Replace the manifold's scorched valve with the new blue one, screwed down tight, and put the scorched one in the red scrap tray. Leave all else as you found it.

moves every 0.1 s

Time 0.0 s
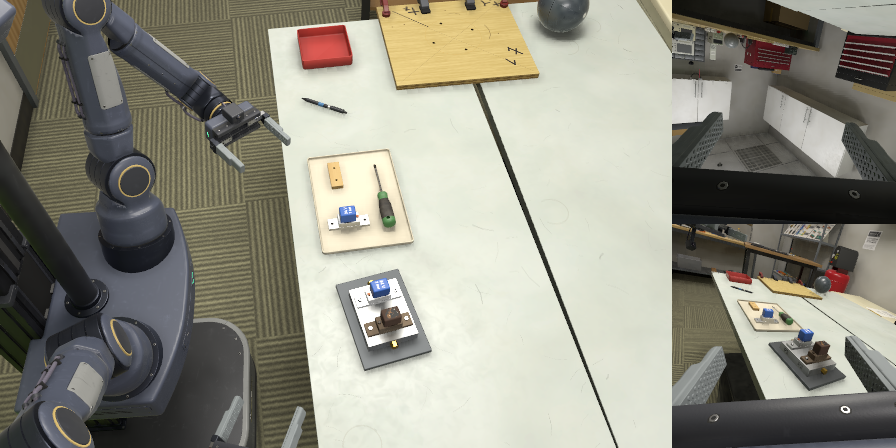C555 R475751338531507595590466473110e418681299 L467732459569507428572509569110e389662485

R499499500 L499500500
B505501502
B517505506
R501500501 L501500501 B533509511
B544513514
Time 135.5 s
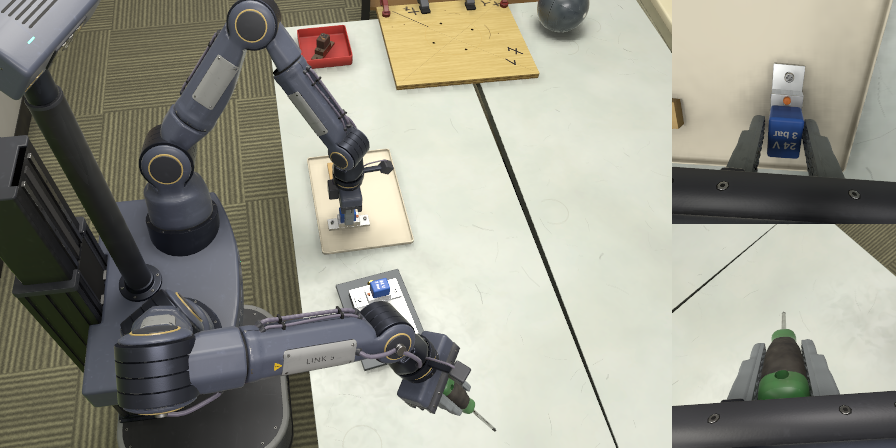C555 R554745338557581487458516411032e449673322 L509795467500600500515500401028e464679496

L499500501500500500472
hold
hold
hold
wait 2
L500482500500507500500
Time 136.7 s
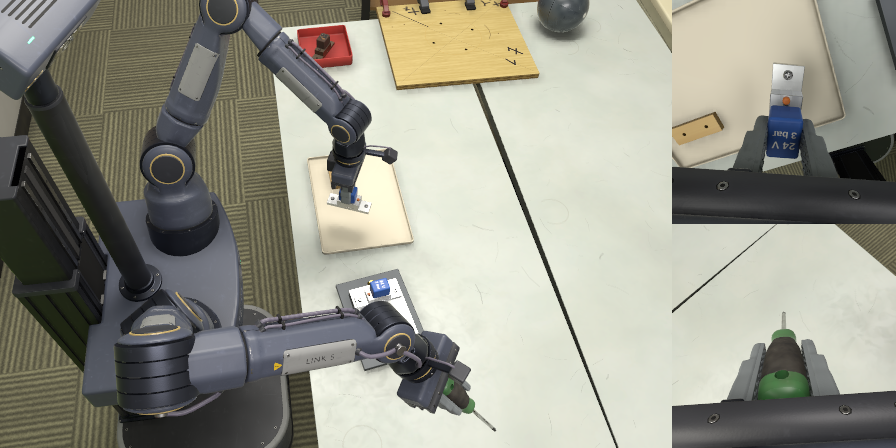C555 R554745338557581487458516411032e449673322 L510773466500600500464500407028e452673500

L509477470501544500500e512506499
L512487459500545500500
L514495452500545500500
L515498449500544500500
L514499448500543499500
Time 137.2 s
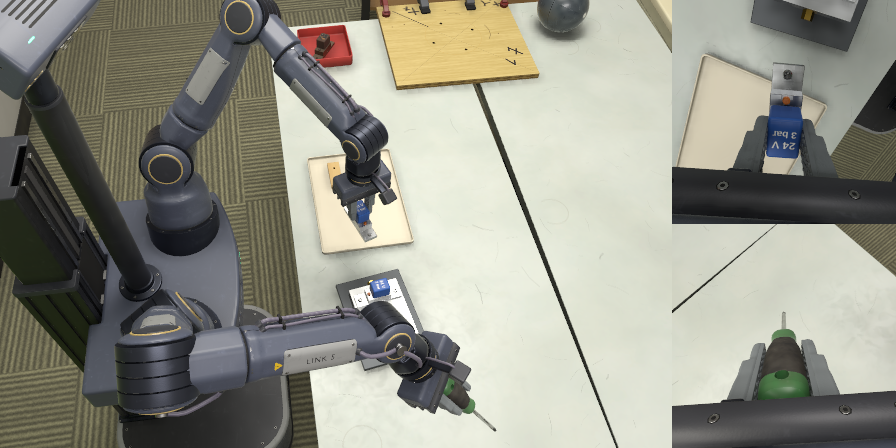C555 R554745338557581487458516411032e450673322 L516767445499600501408500461028e464679495

L514499448499543500500
L514499448499543500500
L515499448500543500500
L515499448500544499500
L515499449499544499500
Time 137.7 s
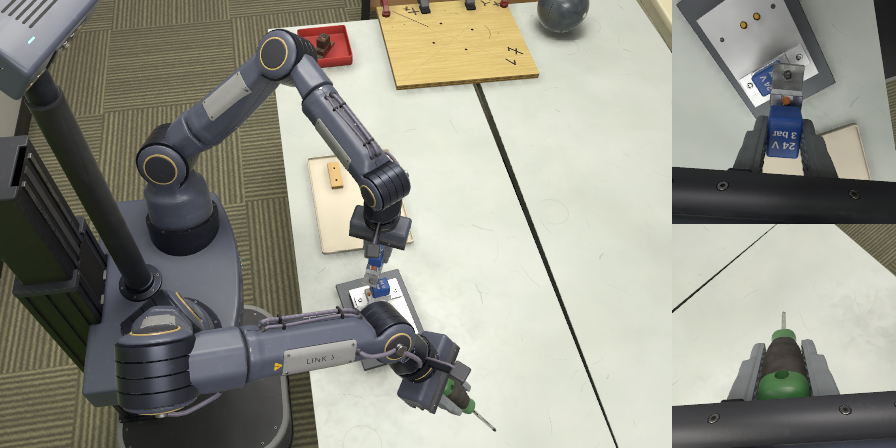C555 R554745338557581487458516411032e449673322 L524767417499600501407499538028e480690479

L514500449499544500500
L513504453500544500500e520529460
L509516465500542499500e517529471
L506527478499540500500
L503531490499527500500
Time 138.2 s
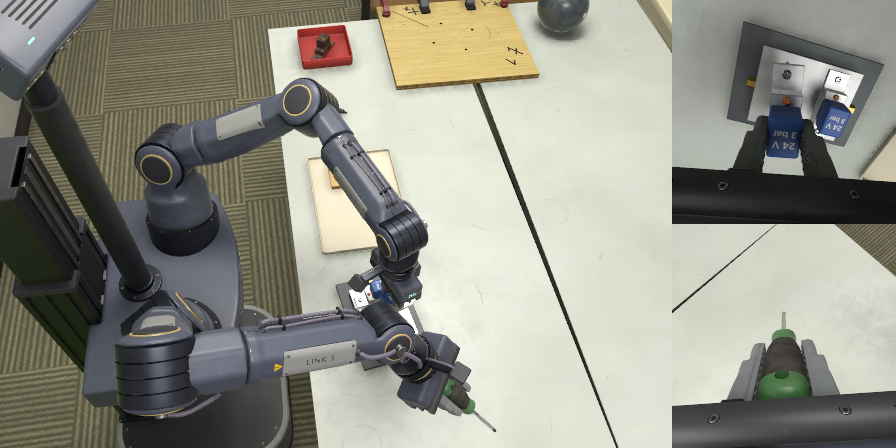C555 R554745338557581487458516411032e449673322 L530773396499600501460499592028e490704462

L500528498499513500500
L499516501500504499500
L498506501
hold
hold
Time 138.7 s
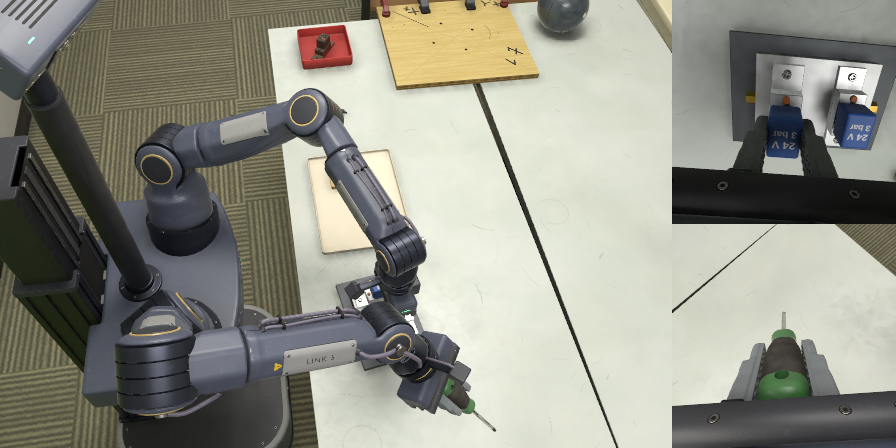C555 R554745338557581487458516411032e449673322 L531781395500600501471499596028e492708461

hold
hold
L499498502
L499498503
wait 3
L500505500499500501500
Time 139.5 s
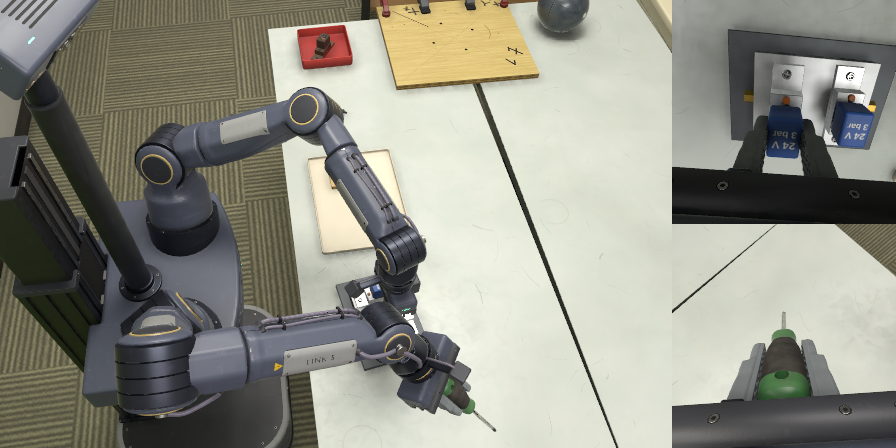C555 R554745338557581487458516411032e449673322 L531781396500600501471499596028e492707462

L500512499
L500512500
L499508500
L499506501
L499505501
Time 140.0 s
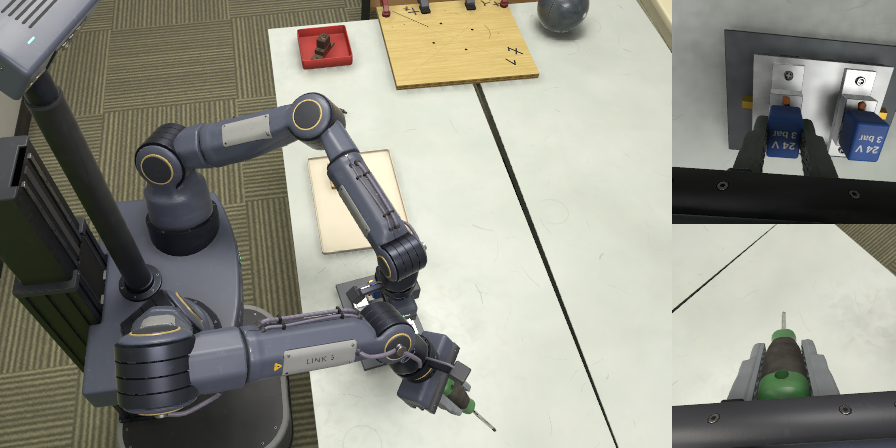C555 R554745338557581487458516411032e449673322 L531787396499600500471500596028e493710461

L499503501
hold
hold
L499499501500500500500
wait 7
L499499501500500500523
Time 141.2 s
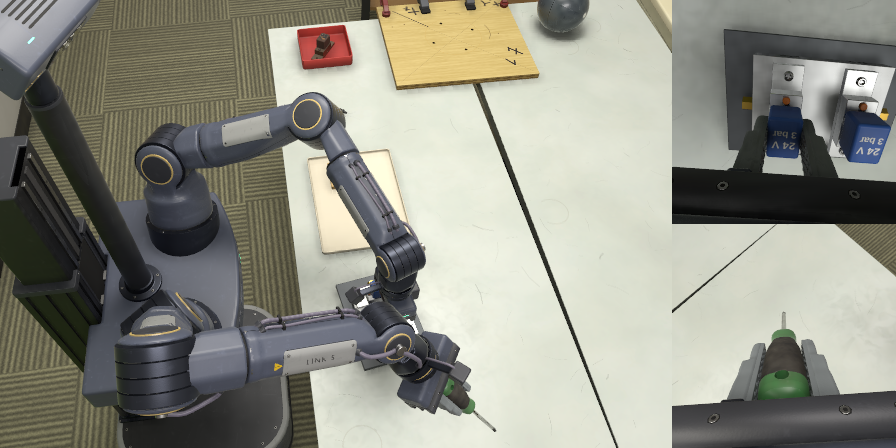C555 R554745338557581487458516411032e449673322 L531787396500600500471500596028e493710462

hold
hold
hold
hold
hold
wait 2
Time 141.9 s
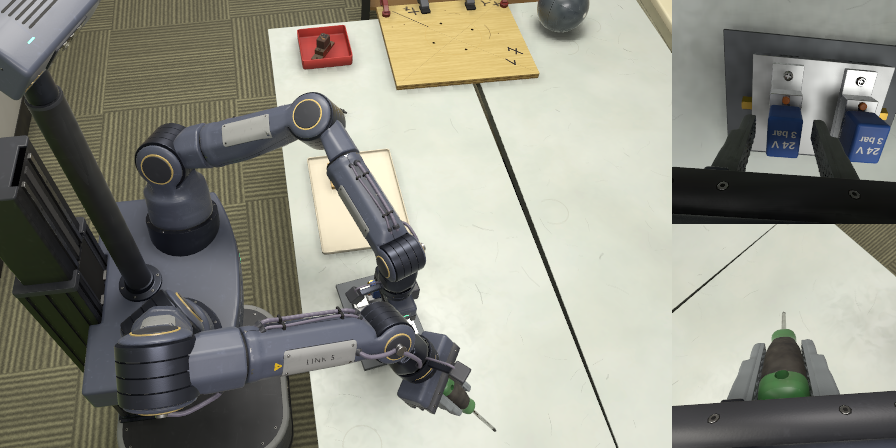C555 R554745338557581487458516411032e449673322 L531787396499600500471500596051e493710462

L499483500500498500500
L500467501500493499500
L500457502499479496500
L499459506499466494500
L497467515499460493500
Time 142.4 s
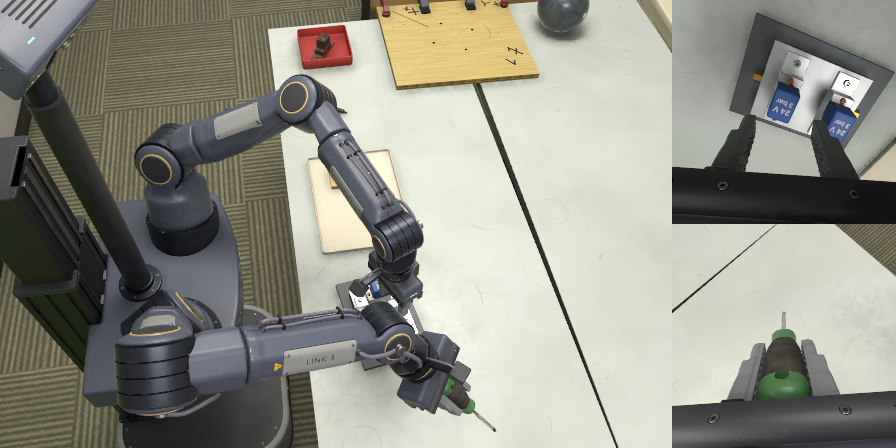C555 R554745338557581487458516411032e449673322 L531770397506600500440503580051e488700463

L495478526498459492500e483472521
L493488537497459492500e481473530
R498498503500501500500 L491494542496459492500e479474531
R494498509503504502500 L491497545495459492500
R488498517506508504500 L490498545494459492500
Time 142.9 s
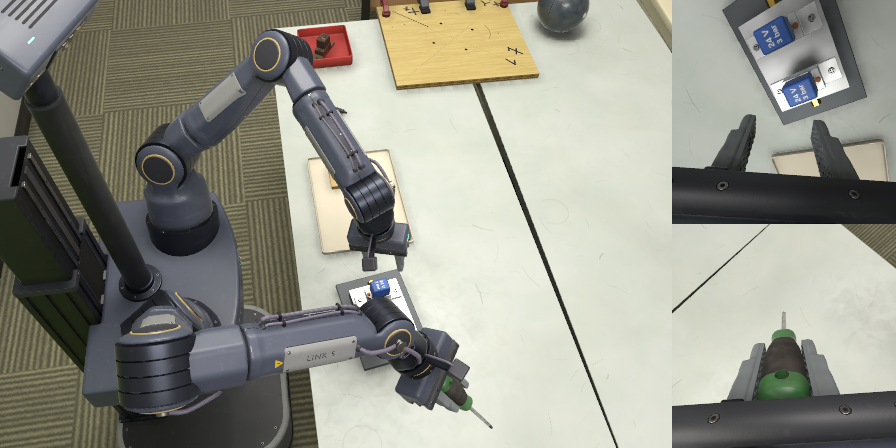C555 R553745340555582487454517413032e450673322 L528766417520598503403519518051e477685477

R483497526509512506500 L490499546492460492500
R480496533512515508500 L489499547491460492500
R477495537513518509500 L490499547489460491500
R476496537512519510500 L490499545489461491500
R475496539511520510500 L489499547488460491500
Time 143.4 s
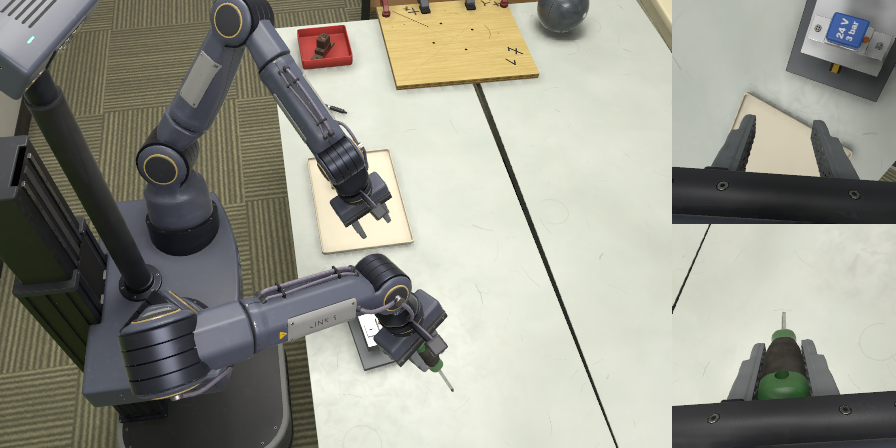C555 R542744357539592491428524435032e452671326 L523766441533594504421530447051e460673489

R476496539511520510500 L489498547487460491500
R476496539510521510500 L490498547486461491500
R476497538508521511500 L490499546485461491500
R476499537507521511500e521506506 L490499545484463491500
R476501538507521512500 L490499546483463490500
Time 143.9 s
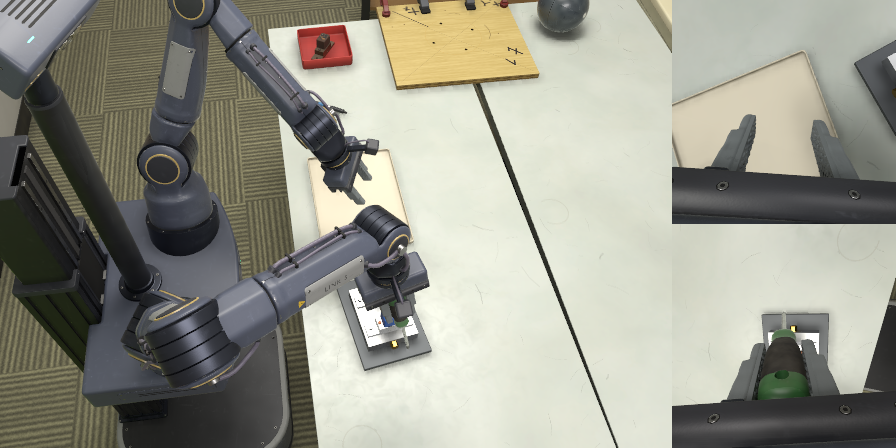C555 R530743377517598495405515471032e459672330 L518765465545589506480516403051e441666495

R477504536506521511500 L490498543483465490500
R478506534505520510500 L490498540483468491500
R481508529504517509500 L492498532486475493500
R485507522503513507500 L494499523491483495500
R492504511502508504500 L497500511496491497500
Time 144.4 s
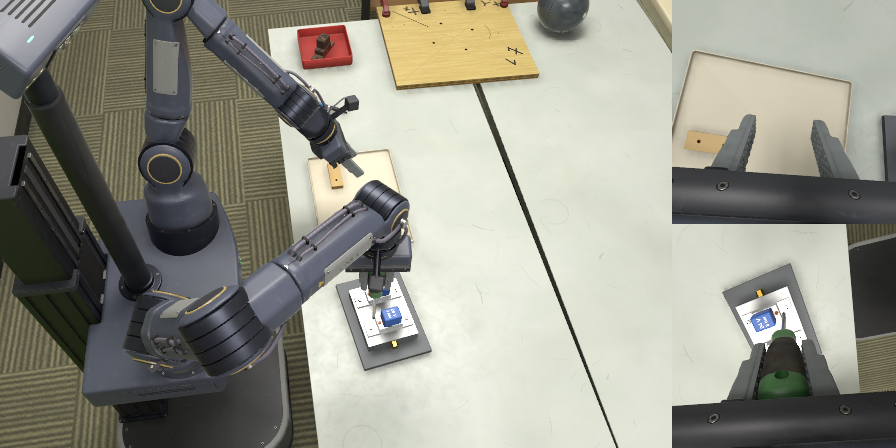C555 R520746392501600499400501501032e468674335 L514765482553584508526493404051e428663497

hold
R499499500 L499499500
hold
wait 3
L499500499
R499500499
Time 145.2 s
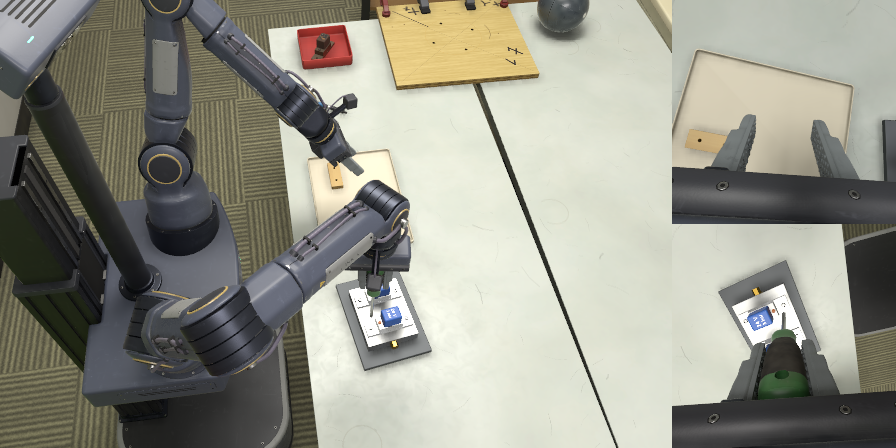C555 R520747392500600500400500502032e469675335 L514765482554584508527492404051e428663497

L499500499
R499499499
hold
hold
R499511500500495500500
R500522500501491500500
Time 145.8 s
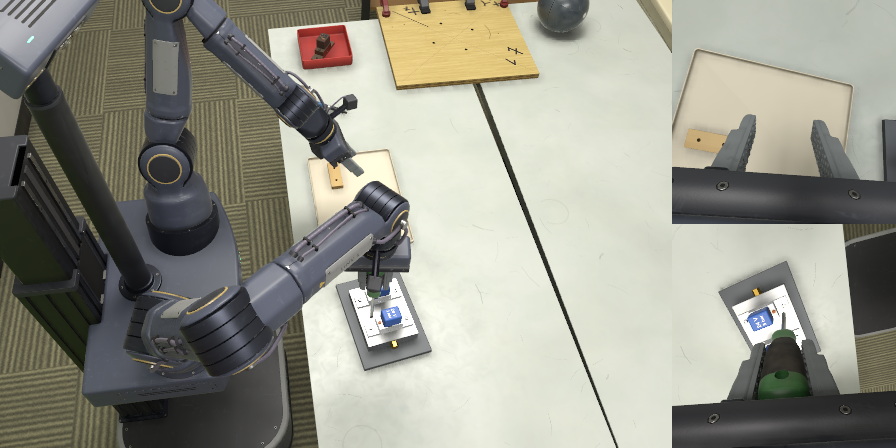C555 R520748392500600500400500500032e469675335 L514765482554584508527492404051e428663497

R500525500501491500500
R499520500500493500500
R499513500
R499509500
hold
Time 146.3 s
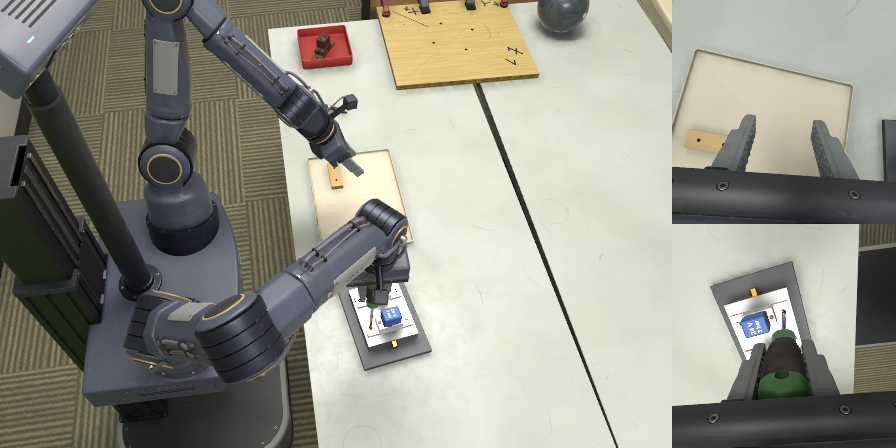C555 R520758392500600500401500490032e473678334 L514765482554584508527492404051e428663497

R499501500
hold
hold
R499501500501522500500
R499501500501544500500e496495505
R499501501500555500500
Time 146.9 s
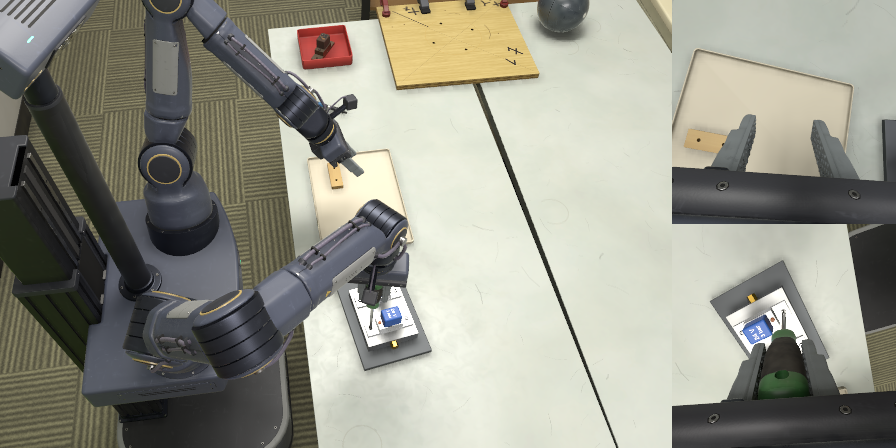C555 R520758392500600500402500519032e472676335 L514765482554584508527492404051e428663497

R499501501500556500500
R499501501500557500500
R499501500501557499500
R499501501501557499500e496494507
R499501501500556500500
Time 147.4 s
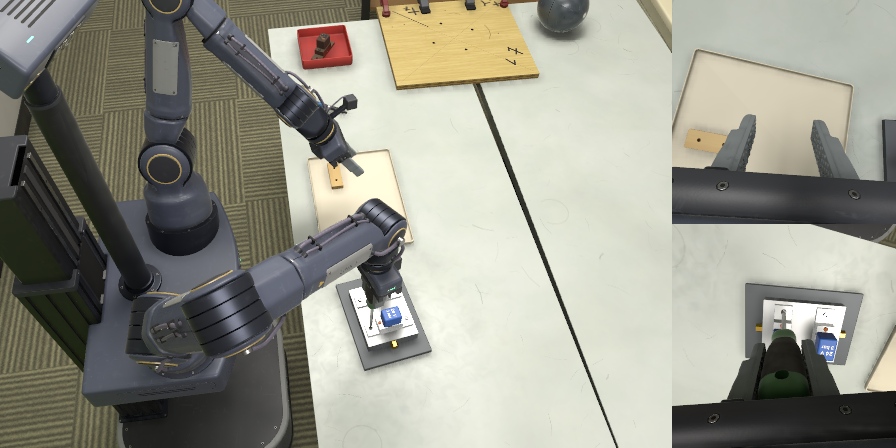C555 R520758393500600500464500593032e469672340 L514765482554584508527492404051e428663497

R500501501500555500500
R500501500501557500500
R499501500501557499500
R499501500500557499500
R500501501500556500500
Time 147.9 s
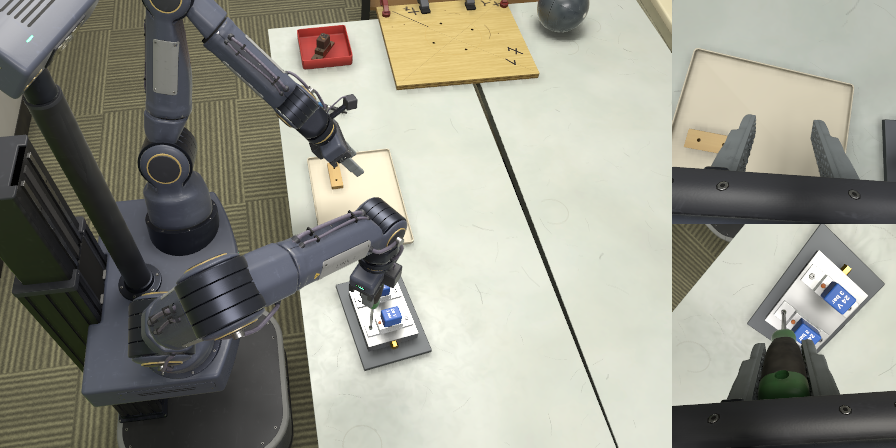C555 R520758393500600500559500581032e466669345 L514765482554584508527492404051e428663497

R500501500501556500500e499498506
R500501500501556500500
R500501500501553499500
R500501500500534500500
R499501500500514500500
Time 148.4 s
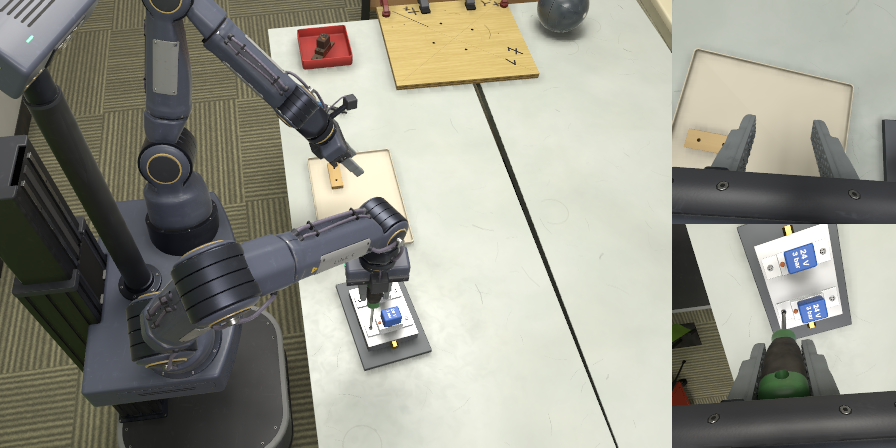C555 R521758393500600500600500506032e465668348 L514765482554584508527492404051e428663497

hold
hold
R499498500
R499495500500497500500
R499494500500479500500
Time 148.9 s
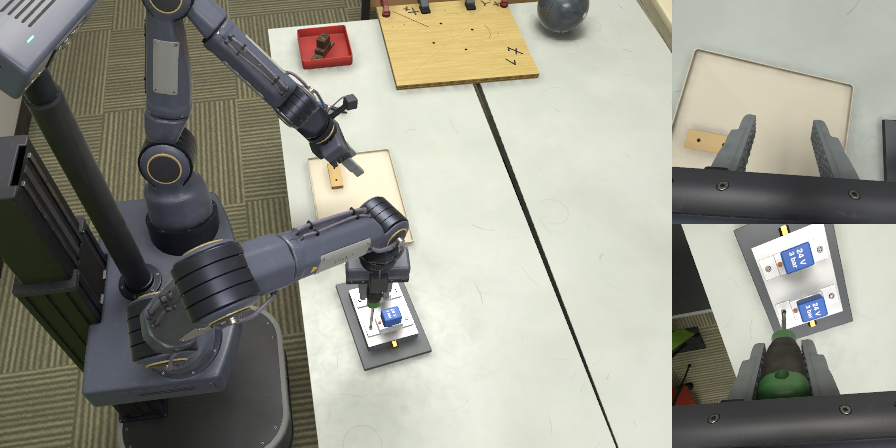C555 R521757393500600500600500506032e465667348 L514765482553584508527492404051e428663497

R498496500500459499500
R499499500500449499500
R499499500500445500500
R498499499500446501500e506506490
R498499499500445500500
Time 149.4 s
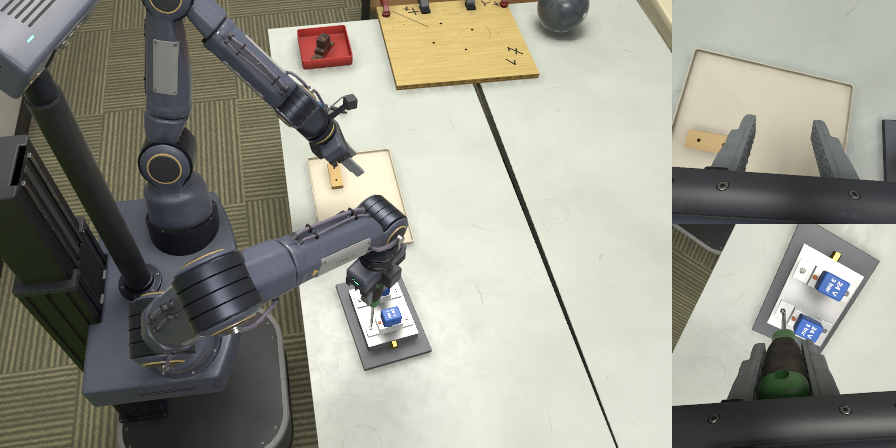C555 R520757393500600500560500580032e466669344 L514765482554584508527492404051e428663497

R498500499500447500500
R499499500500446500500
R499499499500445500500
R499499499500446500500
R499499499500446500500e506508490
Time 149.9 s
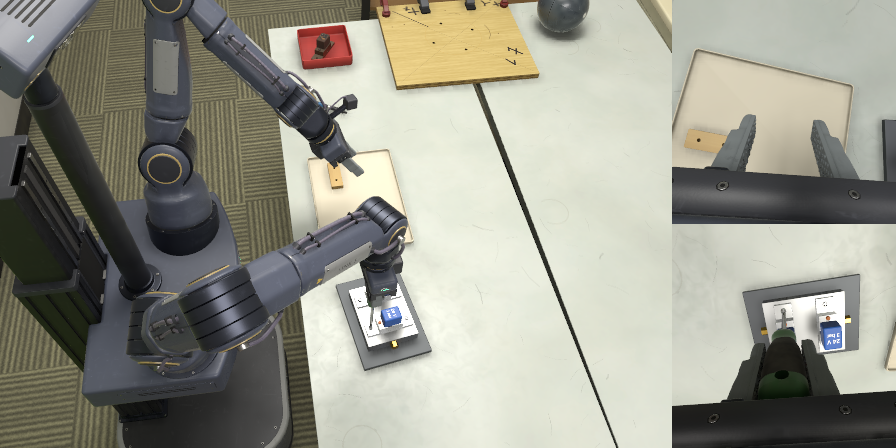C555 R520757393500600500468500595032e468671340 L514765482554584508527492404051e428663497

R499499499500445500500
R499500499500446499500
R499499500500446499500
R500499500500446500500e508509491
R500499499499447500500
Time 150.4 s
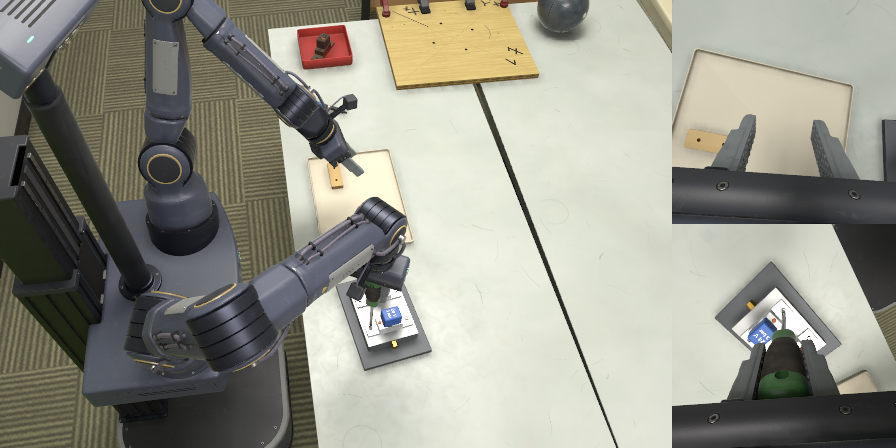C555 R520757392500600501403500525032e471676336 L514765482554584508527492404051e428663497

R500500499500447499500
R499500500500446499500e508511490
R499499500500445500500
R500499500500445500500
R500499500500446500500
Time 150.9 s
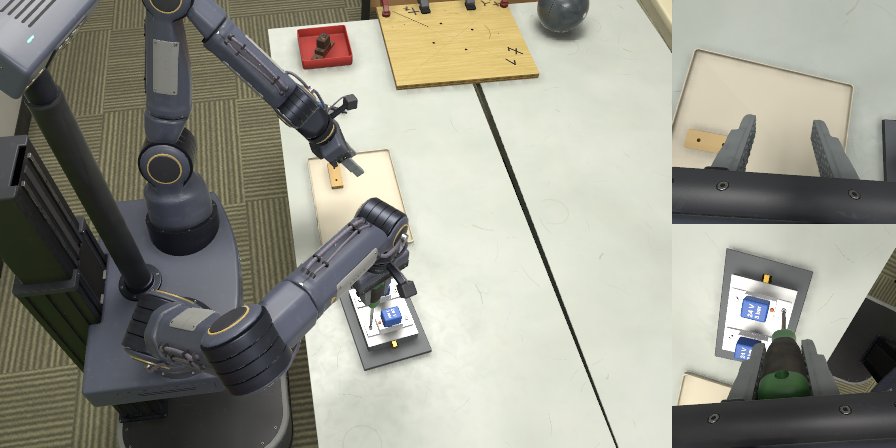C555 R521757392500600501425500433032e475681331 L514765482554584508527492404051e428663497

R500499500500446500500e510515491
R500499500500446499500
R500500500500450499500
R499503501500467500500
R498506501500491500500
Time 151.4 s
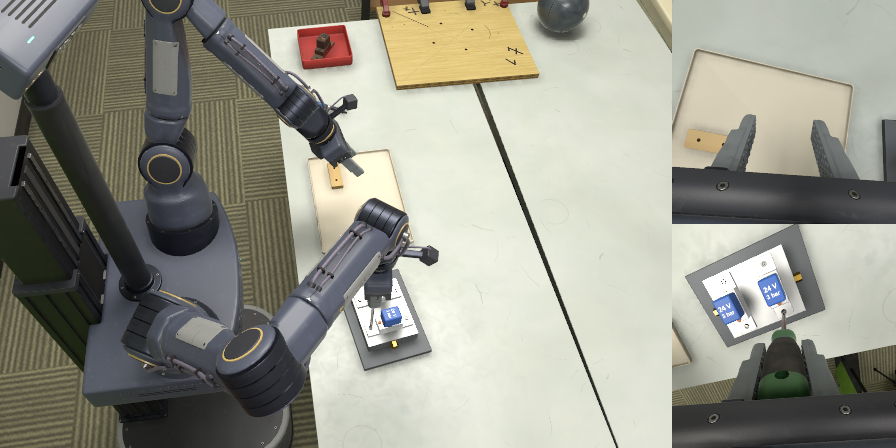C555 R521757392500600501502501400032e479687327 L514765482554584508527492404051e428663497

R499504500500520500500e500498502
R499501500500541500500e495492505
R499501499500552500500
R498501499500555500500
R498501500500555500500
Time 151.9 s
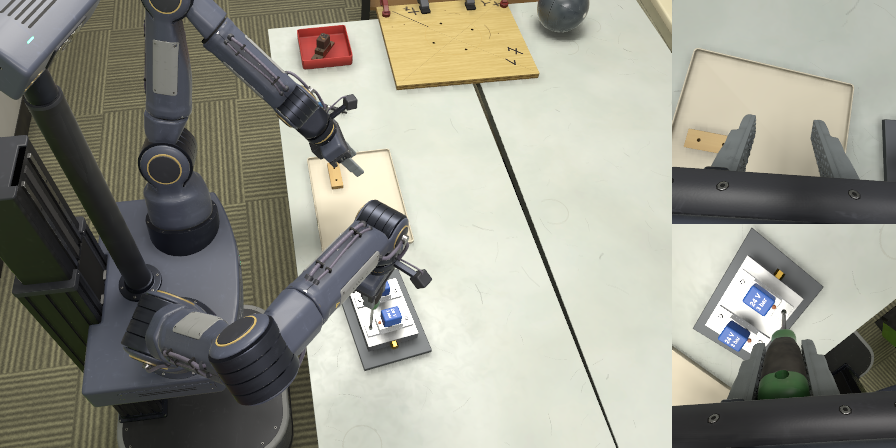C555 R521758392500600500440500420032e476683330 L514765482554584508527492404051e428663497

R498501500500556500500e494489508
R498501500500555500500
R499501500501554500500
R499501500501554500500
R499501501500556500500
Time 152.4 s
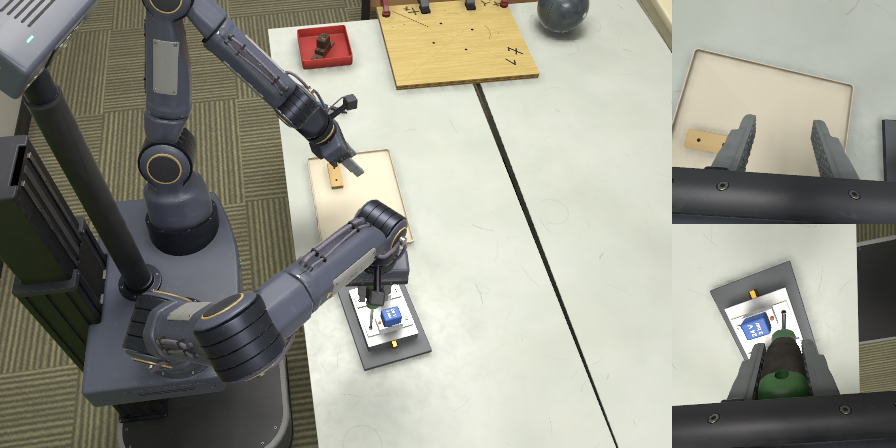C555 R520758392500600500400500505032e472677335 L514765482554584508527492404051e428663497

R499501501500556500500
R499501501501555500500e496494507
R499501500501555500500
R499501501501555500500
R499501501500555500500
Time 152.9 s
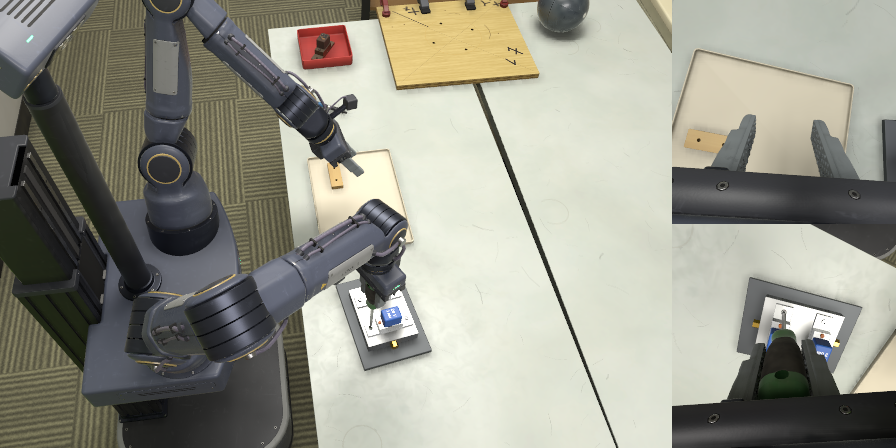C555 R520758392500600500449500586032e469673339 L514765482554584508527492404051e428663497

R499501501500556500500
R499501501501555500500
R500501501501556499500e497496506
R500501501500555500500
R500501500501556500500
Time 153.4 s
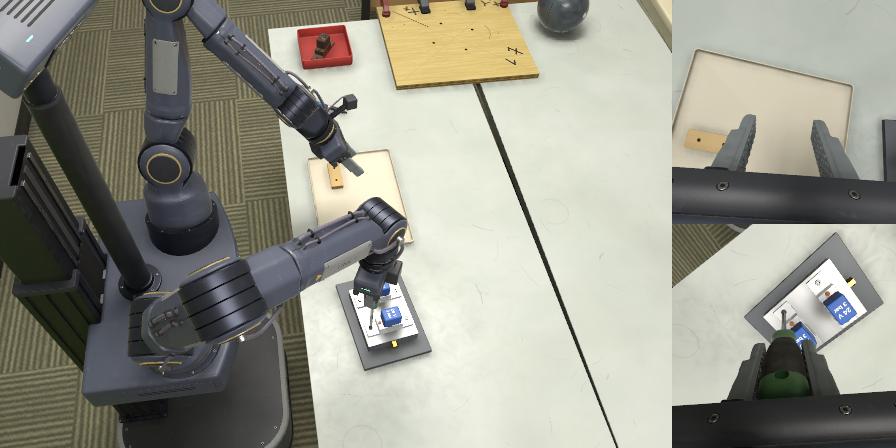C555 R520758393500600500543500590032e467670344 L514765482554584508527492404051e428663497

R500501500501556499500
R500501500500555499500
R500501500500556500500
R500501500501551500500
R499498500500534499500
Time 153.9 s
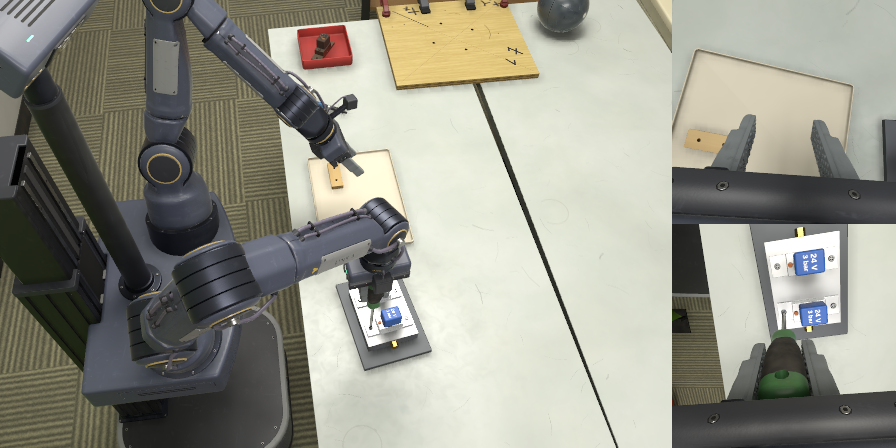C555 R521758393500600500599500516032e465667348 L514765482553584508527492404051e428663497

R499495500500510499500
R499494500500481500500
R499496500500459500500e503505491
R499499500500448500500
R499500499500447500500
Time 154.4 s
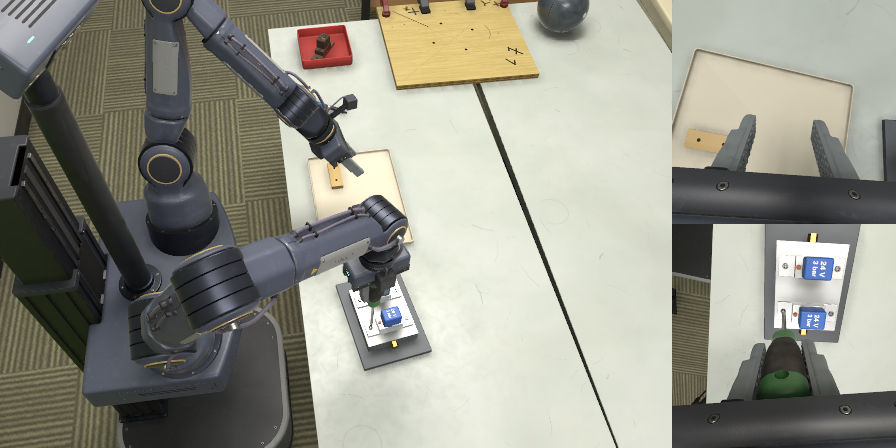C555 R521757393500600500587500550032e465668346 L514765482553584508527492404051e428663497

R498499500500445500500
R498499499500446500500
R498499499500446500500
R499499499500446500500
R499499500500445500500e506507490
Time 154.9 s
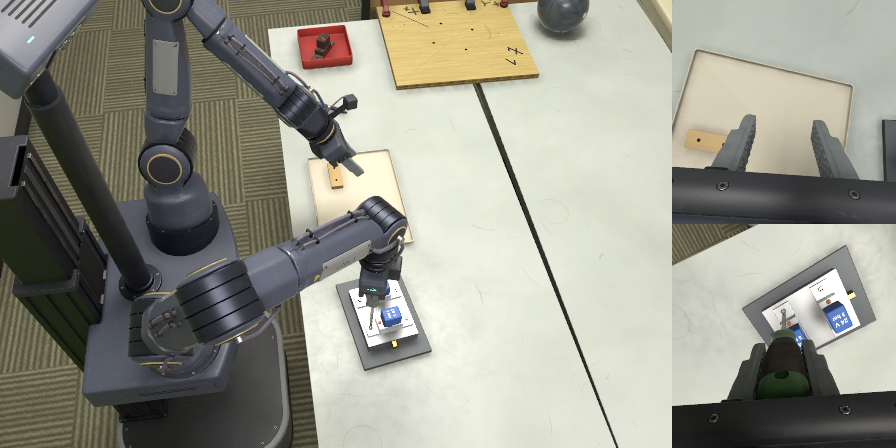C555 R520757393500600500505500600032e467670342 L514765482554584508527492404051e428663497

R499499500500447500500
R499500499500446499500
R499500499500445499500
R499499499500446500500
R500499499499447500500e508509491
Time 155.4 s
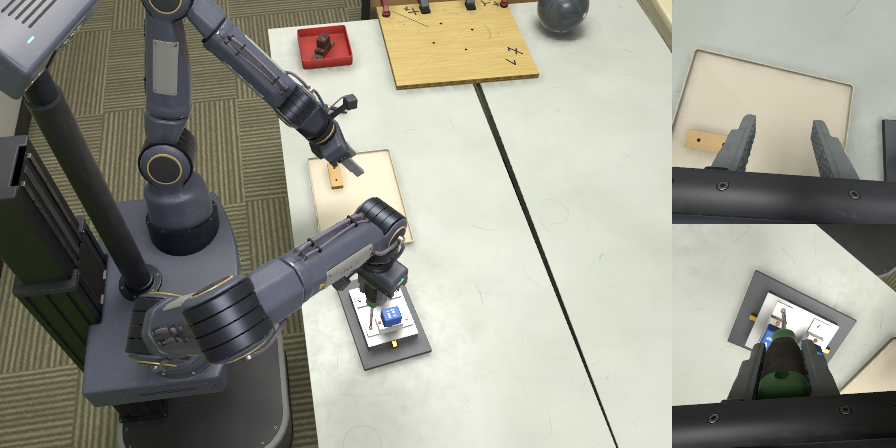C555 R520757392500600501420500560032e469674338 L514765482554584508527492404051e428663497

R500499499499447500500
R499499500500446500500
R499499500500445500500
R500500500500445499500
R500500500500446500500e509512489
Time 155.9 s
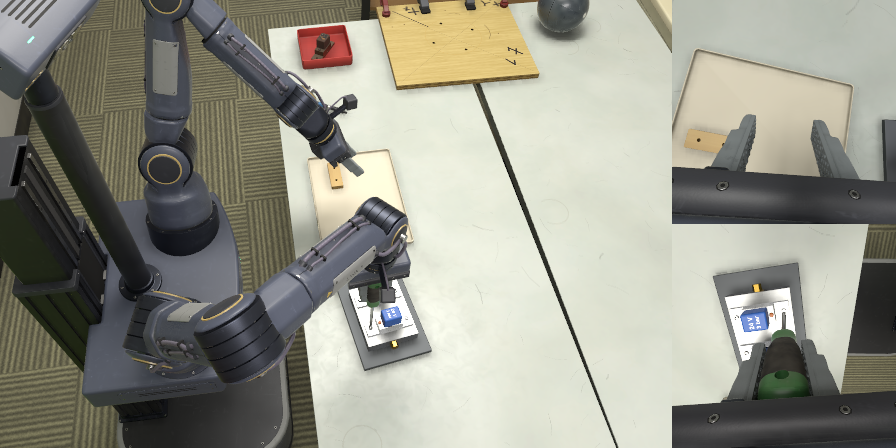C555 R521757392500600500405500467032e473678333 L514765482554584508527492404051e428663497

R500499500500446500500
R500499500500445500500
R499499500500445500500
R499499500500445500500e511516490
R500499500500450499500
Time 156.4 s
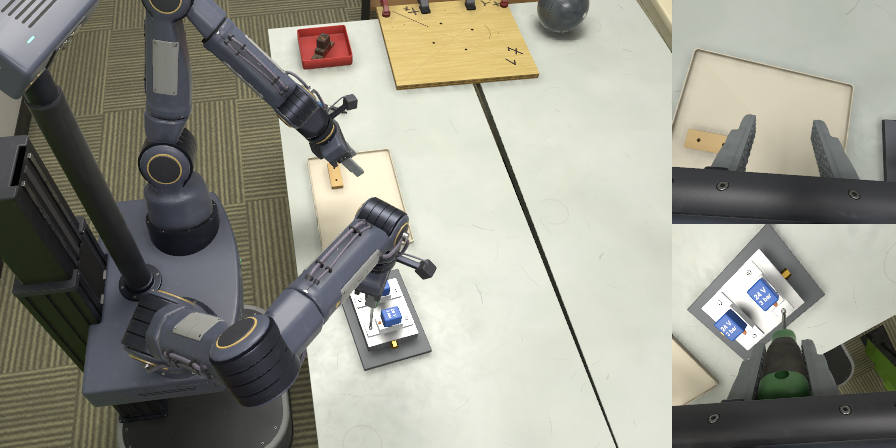C555 R521757392500600500475500403032e478685328 L514765482554584508527492404051e428663497

R500500500500468500500
R499499501500487500500
R499499501
hold
hold
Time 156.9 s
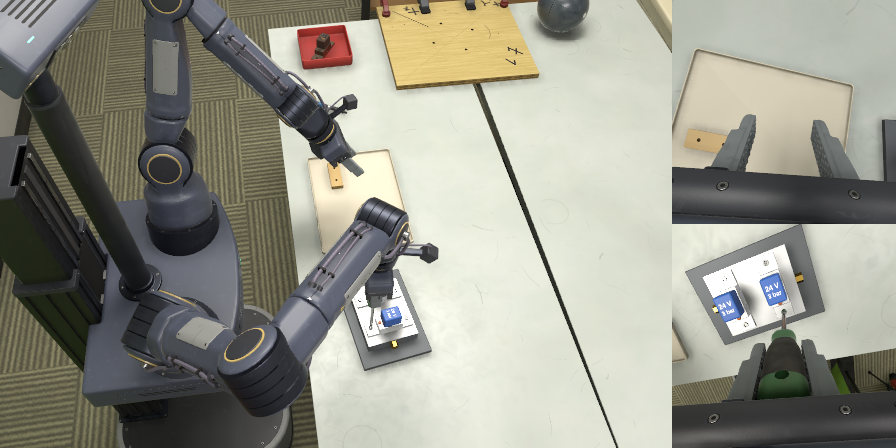C555 R521757392500600500503500400032e479687327 L514765482554584508527492404051e428663497

R499503499
R498506499500503500500
R498504499500521500500
R498502499500542500500
R498501500500553500500
